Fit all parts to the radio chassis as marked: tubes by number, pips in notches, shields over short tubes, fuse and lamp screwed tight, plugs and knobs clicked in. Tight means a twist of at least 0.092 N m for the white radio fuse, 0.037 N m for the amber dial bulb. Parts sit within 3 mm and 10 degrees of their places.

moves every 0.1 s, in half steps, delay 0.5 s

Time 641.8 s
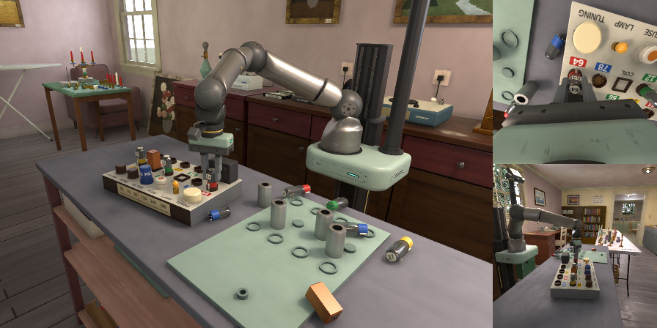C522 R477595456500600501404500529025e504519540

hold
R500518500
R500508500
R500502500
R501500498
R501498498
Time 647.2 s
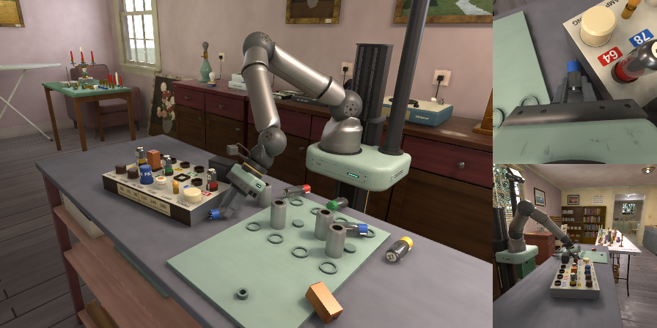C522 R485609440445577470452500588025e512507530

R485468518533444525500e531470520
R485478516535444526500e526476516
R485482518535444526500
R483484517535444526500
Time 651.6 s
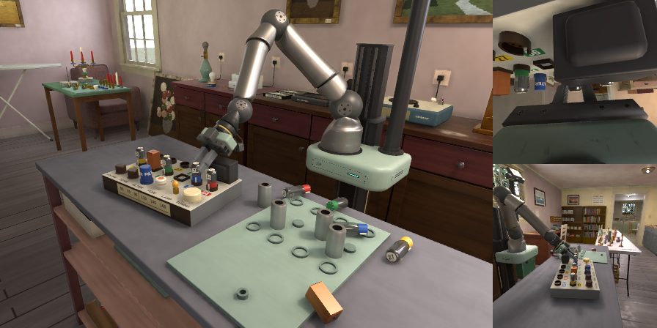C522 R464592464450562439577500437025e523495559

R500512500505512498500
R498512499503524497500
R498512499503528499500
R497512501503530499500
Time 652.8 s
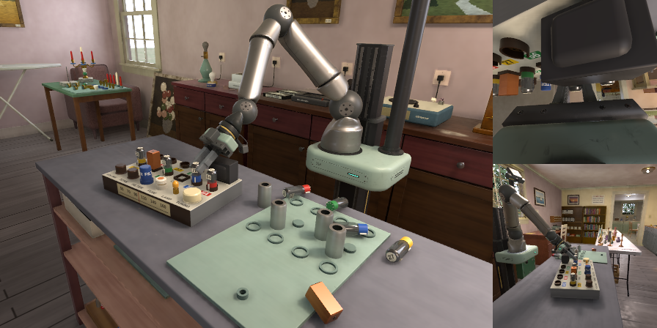C522 R464592464437562453560500420025e527489546

R499512502501532498500e501500458
R500512500503536497500e503500448
R499512502503534497500
R500510500501522496500
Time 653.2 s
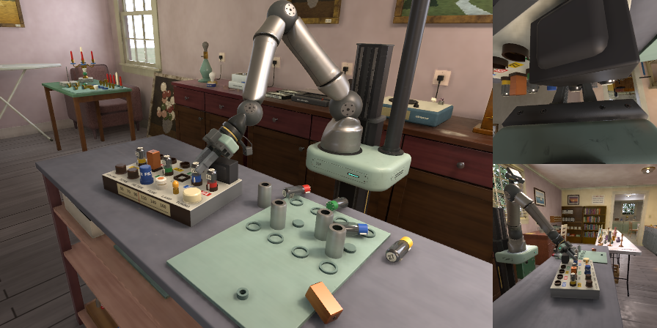C522 R464592464434562458554500416025e528487542

hold
hold
hold
R500512500500506500500
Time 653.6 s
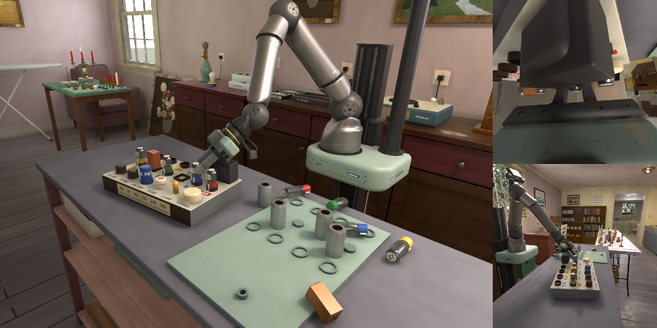C522 R464593464426563476531501405025e529487533

R500520500500510500500
R500524500501508498500
R500524500
hold
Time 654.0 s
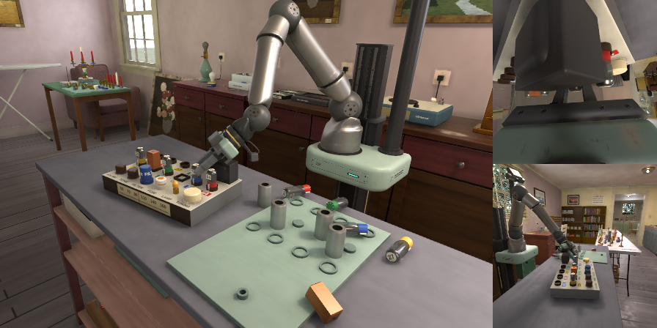C522 R464593464425563479528500404025e529487532

hold
R500516500
R500508500
R500502500
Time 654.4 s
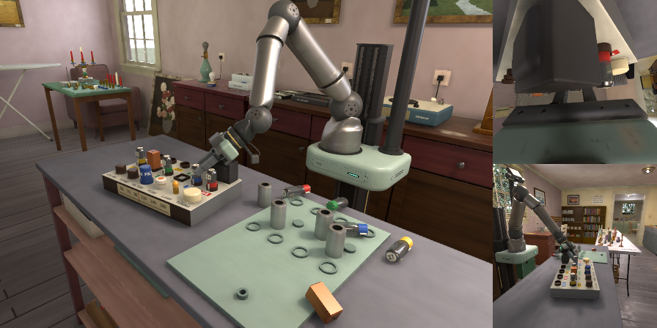C522 R464593464423562481524500403024e528488530

R500498500
hold
hold
hold
R501498498499500497510
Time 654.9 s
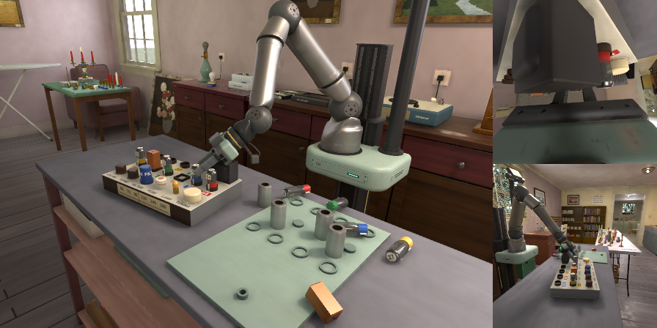C522 R464593464424562482524500403025e529488530

hold
R500500500
hold
hold
hold
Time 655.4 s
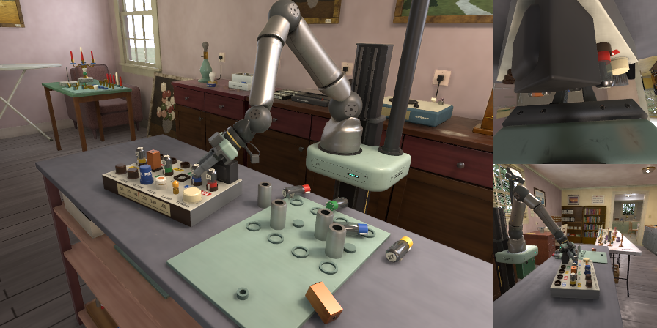C522 R464593464424562482523500403026e529488530

R500470500
R501440498496504499500
R504438491484522492500e538470506
R503456482470538484509
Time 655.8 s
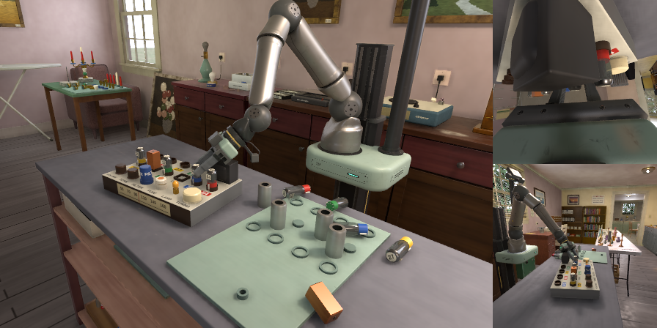C522 R464593464425563482523500403034e529487530

R505474476460546482500
R506486474458552482500
R504494474458554482500
R506496474459554484500
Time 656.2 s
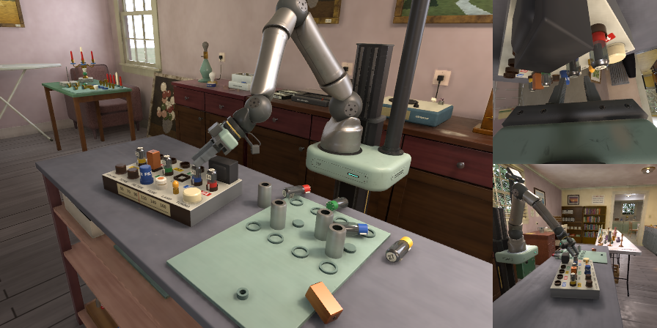C522 R464583463425564484516494401034e536482531

R505498476461556485500e482516487
R506500474460556487500e480518484
R506500474462558488500
R506500474464558488500
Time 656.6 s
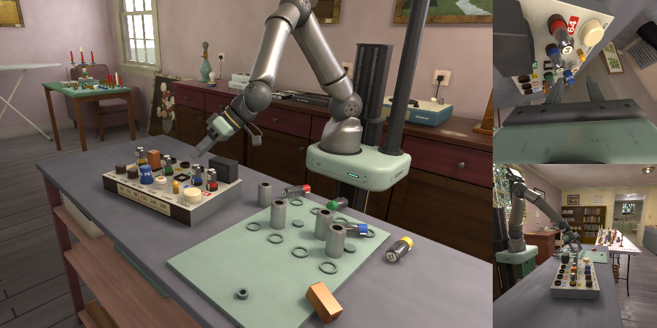C522 R465579458430571490475463410043e536483529

R504504474463560490500
R505504476464560493500
R506508474466560493500
R506512474468562494500
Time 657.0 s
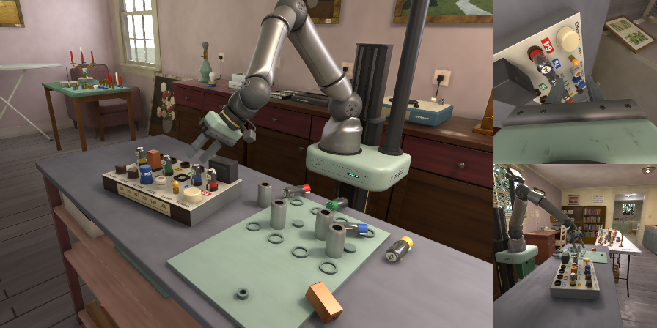C522 R466579452435576498437445444043e532486525

R506516474467562496500
R506516474469564497500e484526468
R505516476471564497500
R505518476472564500500
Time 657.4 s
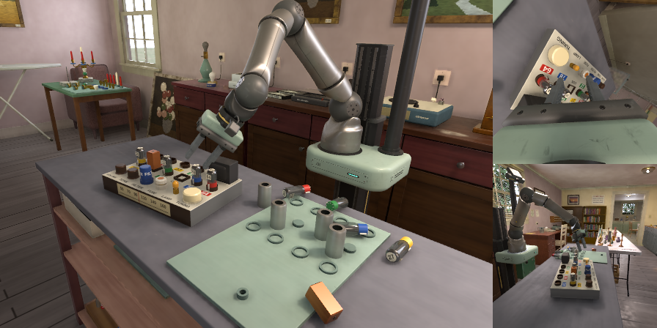C522 R468580446441581505419442495043e530490518

R507518475474564501500
R506518472474566501500
R506518474475566503500
R507516475476566506500
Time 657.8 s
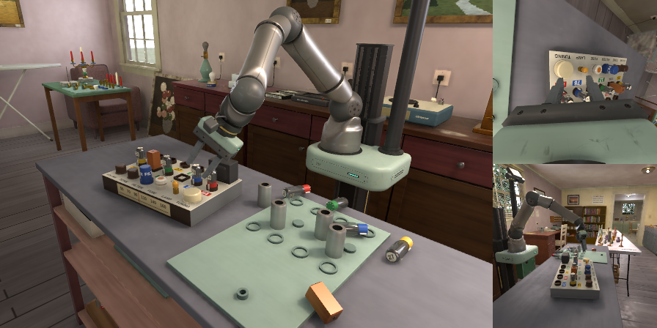C522 R469583441449585513428449547043e527496511

R505518476478568507500
R506518474480568507500
R506516474482566508500
R507516475482568508500
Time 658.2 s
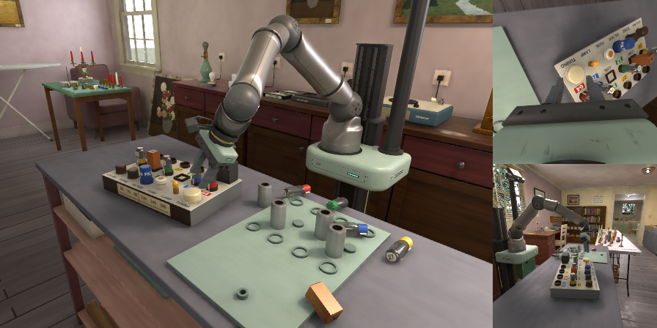C522 R470587435456588520463462585043e526502502

R506518474483568511500
R506518474485568511500
R507516475487568512500
R506516474489566513500
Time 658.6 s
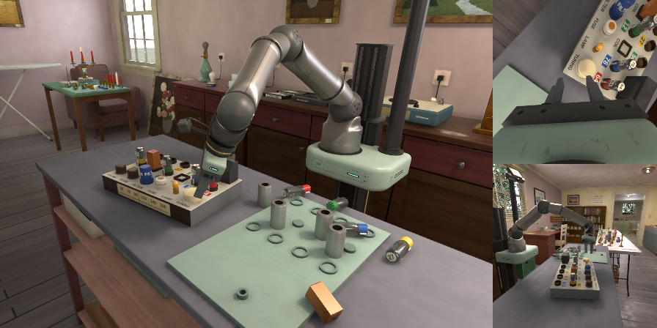C522 R472591429463589527513476596043e526509492

R505516476491562514500
R505514481493552512500
R504508491497530507500
R501502496499510502500
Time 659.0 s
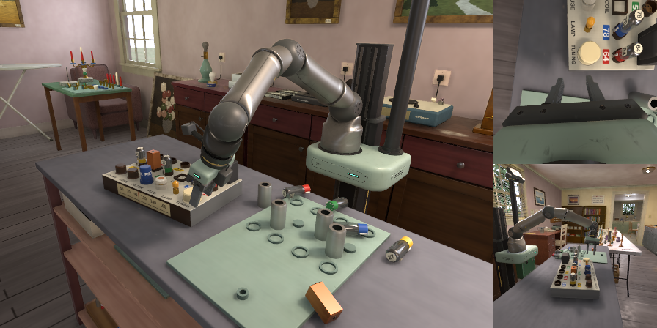C522 R473595424472590533562490578043e527518483

hold
hold
hold
B500506500
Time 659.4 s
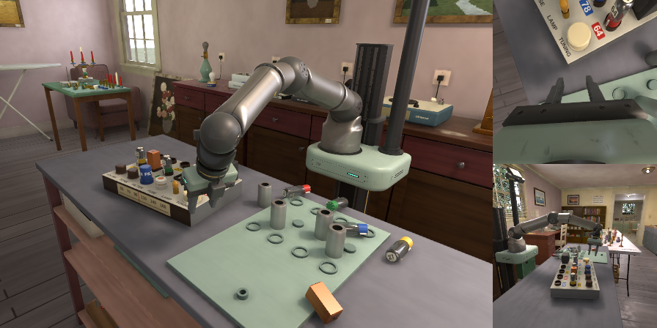C522 R474598420478590538587500550043e529528476

B500515500
B500526500
B500537500
B499546501
B499553501
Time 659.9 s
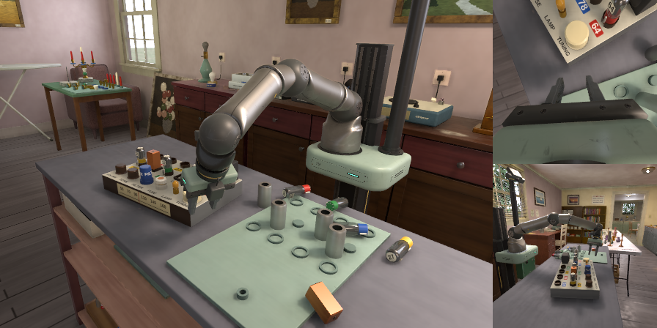C522 R474597419479590538587500549043e529528475

B500558501
B500562500
B500565500
B500565501
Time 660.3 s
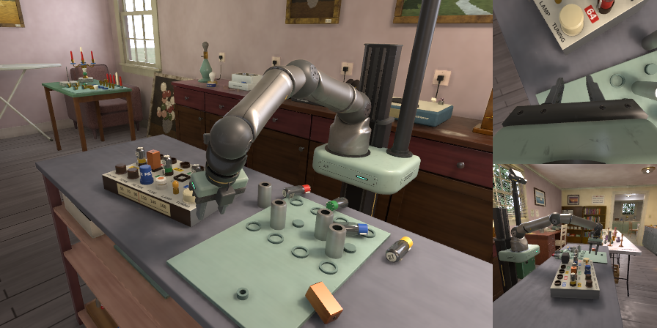C522 R483598410479590538587500549043e541528464

B500564501
B499561500
B499555500
R499500502 B500549501
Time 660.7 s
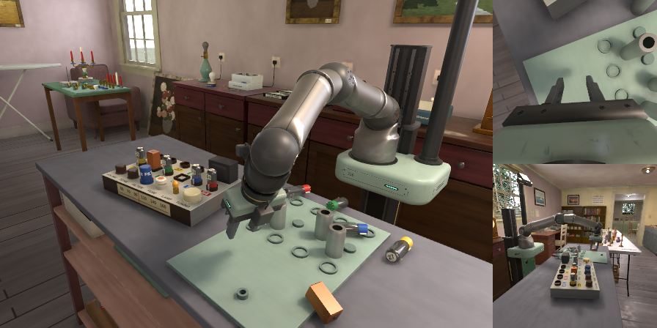C522 R505597389478590538587500550043e560528445

B500541501
B500532500
B500522500
B500511500
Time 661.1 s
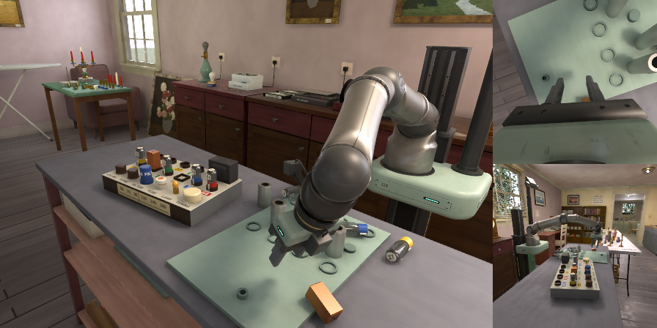C522 R523597371478590538587500550043e579528425

hold
hold
hold
hold
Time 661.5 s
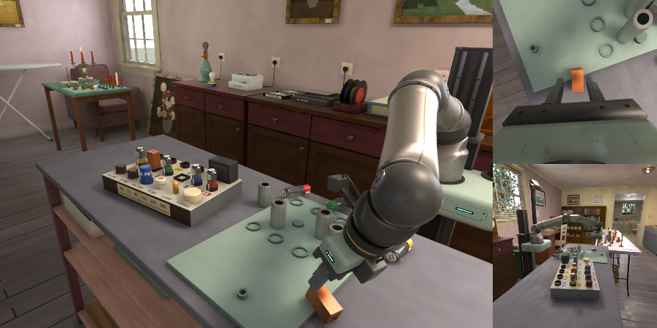C522 R535598359478590538587500550043e590528415

hold
R500508500
R500516500500502500500
hold
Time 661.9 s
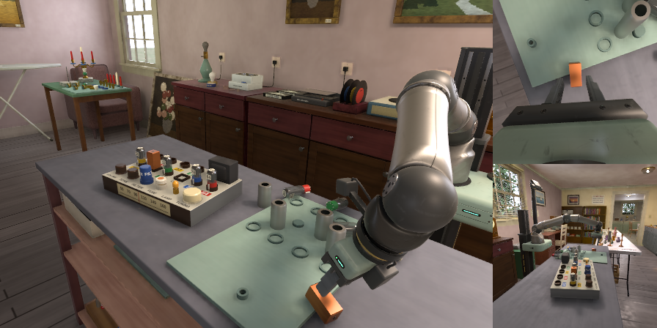C522 R536598358478590538587500550043e590528414

hold
R500500500
hold
hold
hold
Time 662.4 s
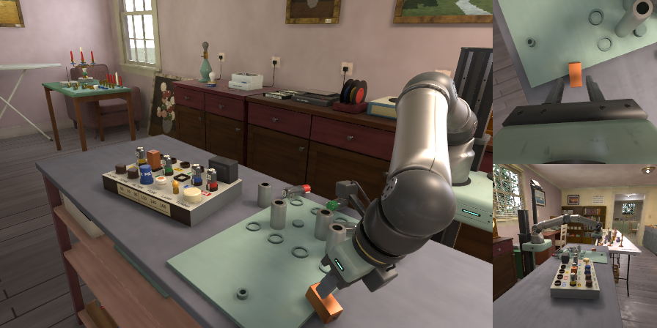C522 R536600358479590538587500549043e590529414

R498510499
R497524501500502500500
R499534502
R500540500
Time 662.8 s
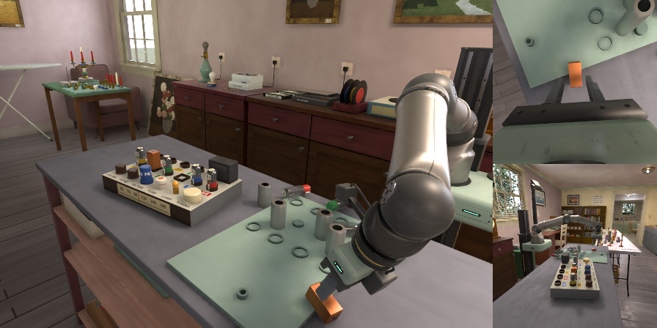C522 R536600358479590538587500549043e590529414

R500542500
R500540500
R500532500
R500522500
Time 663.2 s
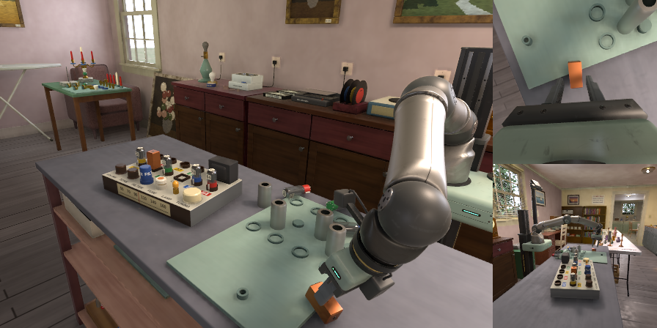C522 R536604358479590538588500548043e590531414

R501510498
hold
hold
R500500500500500500460
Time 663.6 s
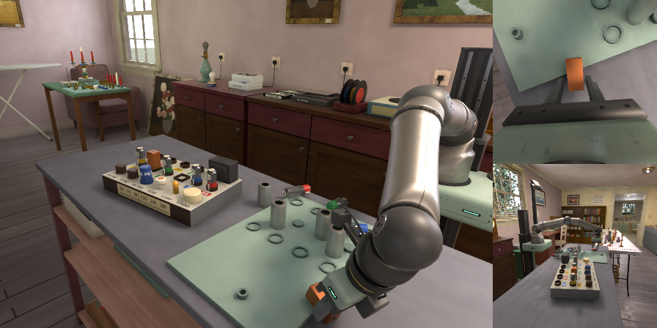C522 R536613358479590539588500548043e589536413

R500500500500500500460
R500500500500500500460
hold
hold
R500500500500500500472
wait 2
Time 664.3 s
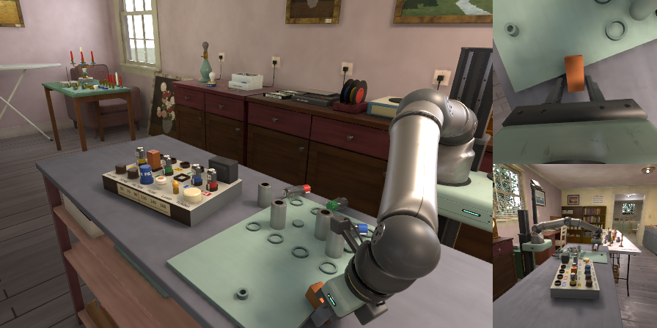C522 R536614358479590538588500548043e589536412

hold
hold
R496472509492504505500
R491446518482506513500
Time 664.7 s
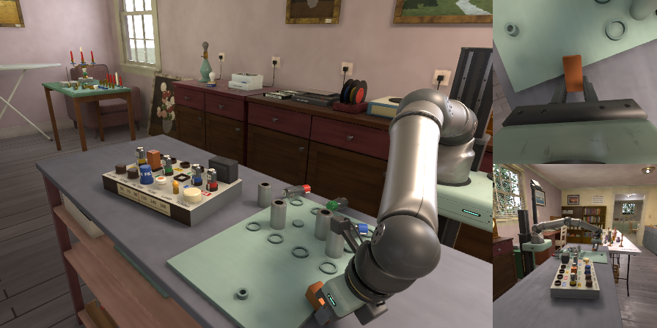C522 R536614358479590538588500548028e589536412

R482442531469512520500
R475456542457518524500
R473458554448522525500
R475456555444522524500
R476456553441520520500
R476456553439520515500e554412566
